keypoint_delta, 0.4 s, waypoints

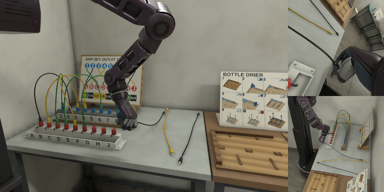R -79 317 655, -31 95 -6, 85 25 -46, 2, tips 14 28 90, 15 48 91, 5 38 53, -8 36 47, -18 35 43. Base. Camera 420, 0 27 96, 100 1 0

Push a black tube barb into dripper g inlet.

R503488496476486534469490547t502512494i503487492m500500501r500499501l501499501 B500500500
